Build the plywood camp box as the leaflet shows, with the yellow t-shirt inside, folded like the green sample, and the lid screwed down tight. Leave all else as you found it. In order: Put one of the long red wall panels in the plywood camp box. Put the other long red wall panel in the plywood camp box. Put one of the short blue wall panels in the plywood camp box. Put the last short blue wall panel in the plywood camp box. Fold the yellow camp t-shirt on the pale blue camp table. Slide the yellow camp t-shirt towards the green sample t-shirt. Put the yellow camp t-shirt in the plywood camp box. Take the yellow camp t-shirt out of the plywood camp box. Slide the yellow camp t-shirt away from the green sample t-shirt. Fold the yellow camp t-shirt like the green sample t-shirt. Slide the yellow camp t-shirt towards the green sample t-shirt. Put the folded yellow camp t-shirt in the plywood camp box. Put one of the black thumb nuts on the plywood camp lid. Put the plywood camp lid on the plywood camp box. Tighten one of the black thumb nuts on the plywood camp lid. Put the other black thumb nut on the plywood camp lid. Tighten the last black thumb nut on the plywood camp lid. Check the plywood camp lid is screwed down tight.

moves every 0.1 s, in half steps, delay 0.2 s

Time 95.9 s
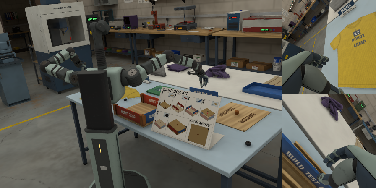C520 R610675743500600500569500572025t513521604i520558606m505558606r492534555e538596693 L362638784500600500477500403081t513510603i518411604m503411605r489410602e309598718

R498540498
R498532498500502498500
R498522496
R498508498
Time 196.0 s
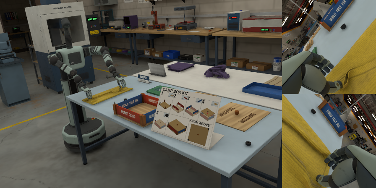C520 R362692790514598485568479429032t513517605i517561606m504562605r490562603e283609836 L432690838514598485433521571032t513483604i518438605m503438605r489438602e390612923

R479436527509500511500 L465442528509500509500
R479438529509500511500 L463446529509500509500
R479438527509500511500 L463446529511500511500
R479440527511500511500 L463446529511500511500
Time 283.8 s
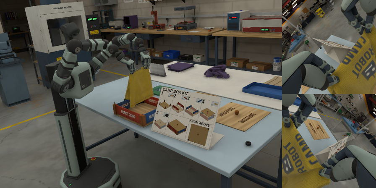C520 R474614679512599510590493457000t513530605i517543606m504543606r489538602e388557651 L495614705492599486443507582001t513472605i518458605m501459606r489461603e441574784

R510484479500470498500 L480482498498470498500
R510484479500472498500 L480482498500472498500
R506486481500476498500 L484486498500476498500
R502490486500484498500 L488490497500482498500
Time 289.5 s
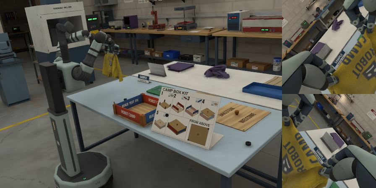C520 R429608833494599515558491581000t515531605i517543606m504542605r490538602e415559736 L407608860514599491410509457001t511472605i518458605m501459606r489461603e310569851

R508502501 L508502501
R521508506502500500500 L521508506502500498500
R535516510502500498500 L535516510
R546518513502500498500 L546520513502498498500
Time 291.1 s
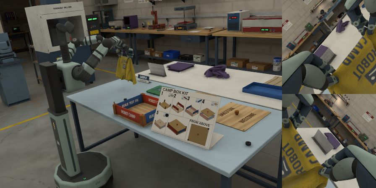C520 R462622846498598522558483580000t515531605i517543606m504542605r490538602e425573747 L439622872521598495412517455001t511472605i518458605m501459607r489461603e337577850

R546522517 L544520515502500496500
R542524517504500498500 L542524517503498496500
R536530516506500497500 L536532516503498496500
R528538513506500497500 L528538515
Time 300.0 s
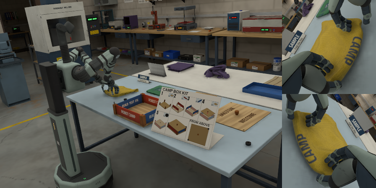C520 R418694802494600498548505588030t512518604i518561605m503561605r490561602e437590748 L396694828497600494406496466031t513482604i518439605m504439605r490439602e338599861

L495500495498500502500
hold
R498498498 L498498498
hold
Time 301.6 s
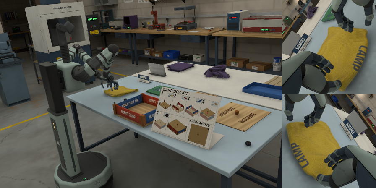C520 R419682802494600503549501587029t512519604i518560605m503561605r489561602e436583742 L396682829502600493407499464029t513482604i518440605m504440605r490439602e334592860

R561474539500502502500 L549474553498498500500
R561476537 L547476553498498500500
R559476537502502502500 L546476551498498498500
R557478538502504502500 L546476551
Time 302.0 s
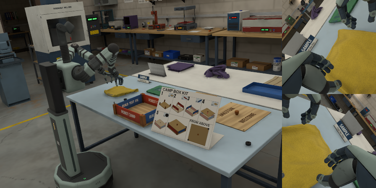C520 R431675811492600504550501587029t512519604i518560605m503561605r489561602e437581736 L406675839503600492407499463029t513482604i518440605m504440605r490439602e329590861

R559480539 L547480553500498498500
R561488539 L549488555
R561496541 L549498557
R561506539500502502500 L547506555
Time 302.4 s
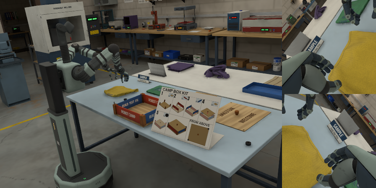C520 R444671819491599505552500586029t512519604i518560605m503561605r489561602e438582737 L417671851504600491408500462029t513482604i518440605m504440605r490439602e331590860

R559512537 L545510553e536532498
R548512531 L537510542
R533508520 L526508529
R515502508 L512502513500500500500
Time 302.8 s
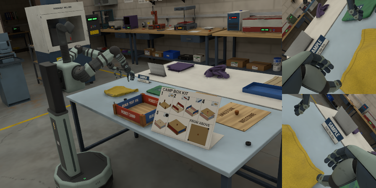C520 R458672828490599505552501585029t512519604i518560605m503561605r489561602e438588743 L427672863504600491408500462029t513482604i518440605m504440605r490439602e337594860

hold
hold
hold
R500508504498502500500 L502508502498496502500
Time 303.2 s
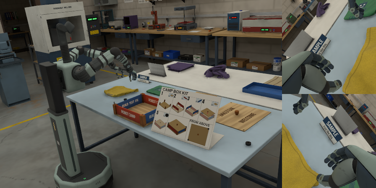C520 R461673830490599505552501585029t512519604i518560605m503561605r489561602e438590746 L430673866503599491408500462029t513482604i518440605m504440605r490439602e340596859

R503520508496506502500 L504520502497494504500
R505534509495508505500 L506534501495492507500
R507542511491510505500 L507542505495490509500
R506546513491512507500 L508546503495488511500
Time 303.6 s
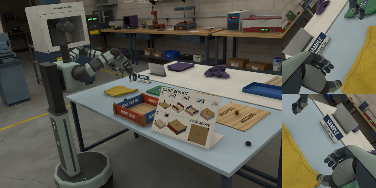C520 R461676831489599503554503584029t512519604i518560605m503561605r489561602e438592748 L430676866502599489409497459029t513482604i518440605m504440605r490439602e342597858

R503544512491512507500 L508546503495488511500
R505546507493508505500 L506546501497492508500
R503546506496504502500 L502544500498494504500
R500548502498502500500 L500546500
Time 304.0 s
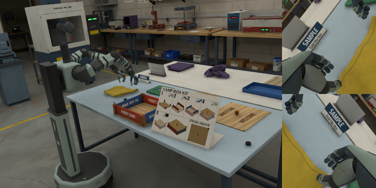C520 R463686834484599497560512579029t512519604i518560605m503561605r489561602e436600756 L432686867495599485413488452029t513482604i518440605m504440605r490439602e350603856

R498546500e499544512 L498544500
R498536498e501538508 L498538498500500500500
R500524498 L500526496
R500512498 L500512496
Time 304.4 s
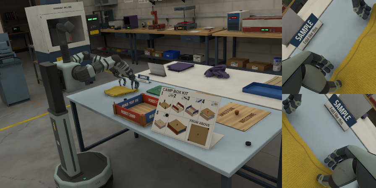C520 R463697835484599496561513578029t512519604i518560605m503561605r489561602e435608760 L433696868494599484414487450029t513482604i518440605m504440605r490439602e353610854

hold
hold
hold
hold
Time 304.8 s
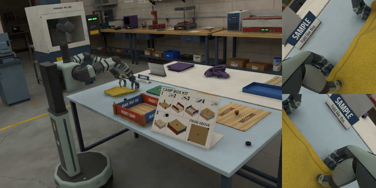C520 R463699835484599496561513578029t512519604i518560605m503561605r489561602e435611760 L433699868494599484414487450029t513482604i518440605m504440605r490439602e354612854

hold
L496500500
Lm499499500
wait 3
Lm500499501
hold
hold
R498500496t500503500i500497500m500497500r500496500 Lt500497500i500504500m500502500r500503500
Rt500504500i500495500m500495500r500495500 L496500497t500496500i500505500m500505500r500504500
R495500495r500495500 L493502495t500496500i500505500r500504500
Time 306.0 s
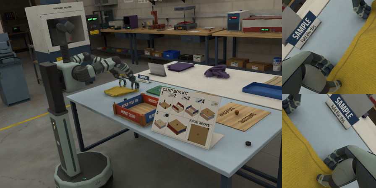C520 R463699835484599496561513578029t512519604i518560605m503561605r489561602e435611760 L433699868494599484414487450029t513482604i518440605m503440605r490439602e354612854

Rt500504500i500495500m500495500r500495500 Lt500496500i500505500m500505500r500504500
R495498495i500495500m500495500r500495500 L496500497t500496500i500505500m500504500r500504500
Rt500503500i500495500m500495500r500495500 L496500497t500496500i500505500m500504500r500504500
R496500497t500503500i500495500m500495500r500495500 L496500497t500496500i500506500m500504500r500504500
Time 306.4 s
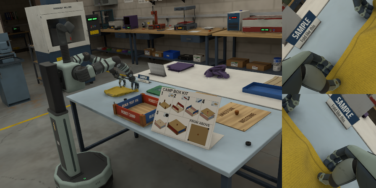C520 R463699834484599496561513578020t512523604i518555605m503556605r489555602e435611760 L432699867494599484414487450020t513478604i517445605m503446605r490443602e353612855

R495500495t500504500i500495500m500495500r500495500 L496500497t500496500i500506500m500504501r500504500
Rt500504500i500495500m500495500r500495500 L494500497t499495500i500506500m500504501r500504500
R498498496t500504500i500494500m500495500r500494500 Lt499495500i500506500m500505500r500504500
Rt500504500i500494500m500495500r500494500 L496502497t500494500i500507499m500506500r500504500
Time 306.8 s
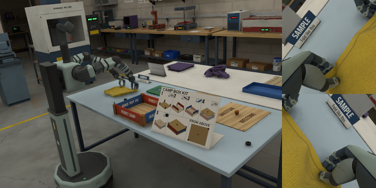C520 R462700834484599496561513578010t513526604i518549605m503549605r489549602e436610759 L431699867494599484414487450011t513474605i518452606m503450605r490448602e353612855

Rt500504500i500494499m500495500r500494500 Lt500494500i500508498m500506500r500504500
Rt500504500i500494498m500495500r500494500 Lt500493500m500506500r500504500
Rt500504500m500494500 Lt500495499i500503499m500503499r500505500
R498500498t500505500 Lt501486496i499508497m501505498r500507500
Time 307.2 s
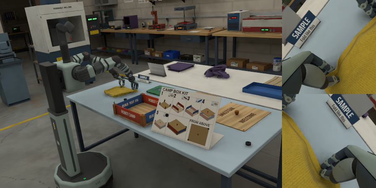C520 R462700833484599496561513578000t513531604i518543606m503543605r489542603e436610759 L431699867494599484414487450003t513472606i518457606m503456606r490453602e352612855

Rt500506500 Lt502477491i498513494m501508496r500506500
Rt500506499 Lt503472488i497516492m501509495
Rt500508499 Li497515493
Rt501510497i499497499m501497498
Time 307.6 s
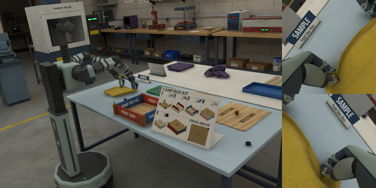C520 R462700833484599496561513578000t512533605i518541605m503539606r489538603e436610759 L431699867494599484414487450000t513471606i518458605m503458606r490460602e352612855

Rt502518493i498492497m501495497 Lt503474489
Rt503525489i498486494m501493496
hold
hold
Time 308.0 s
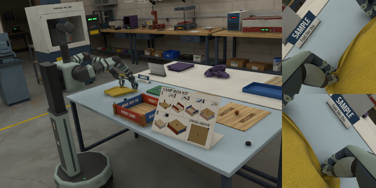C520 R462700833484599496561513578000t512537605i518543606m503538606r489538603e436610759 L431699867494599484414487450000t512469605i520459605m502459606r490462602e352612855

hold
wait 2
R498488496502502498500 L496492498502500498500
R495474495505502495500 L496480497503500494500
R493458493511502493500 L493462495507498489500
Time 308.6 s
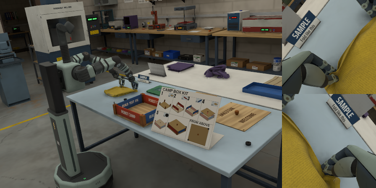C520 R462700833484599496561513578000t511540604i517542606m503538605r489538603e436610759 L431699867494599484414487450000t512469605i520459605m502459606r490462602e352612855

R491448491513502490500 L491450491509498487500
R488444487511502491500 L486444488509500487500
R486446486507500493500 L484446486507500491500e471474512
R482450484504500498500 L482450484
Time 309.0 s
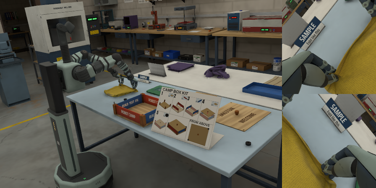C520 R461692833489599503563505577000t511540604i517542606m502538605r489538603e438603754 L430693866501599488414495449000t512468605i520459605m502459606r490462602e348606858

R480450482 L480454484
R480452480t502497501i501499500m501504500r500504500 L480454482
R477454479 L477452479
R475456477t502498500 L473454477
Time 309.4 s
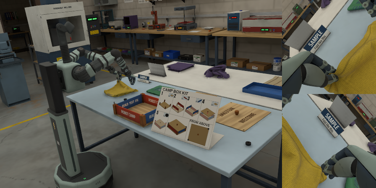C520 R458681830492599507564500577000t511540604i517542606m502538605r489538603e438594749 L427682863505600491414500449000t512468605i520459605m502459606r490462602e341599860

R473458475e499474474 L471458475
R469460474t500500499 L471462473
R468464472t500501499 L468464472
R466466470t500502499m500500499 L466466470
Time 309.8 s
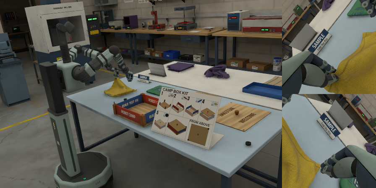C520 R453672825491599507564500577000t512537605i518544606m503541605r489542603e437586743 L421672859505600491414500449000t512468605i520459605m502459606r490462602e336592860

R466470470t500503499i500497499m500499500 L464468470
R466470470m500499500 L464468470
R466470470500500498500t500504499 L466470472
R471474475t500503499 L473476475
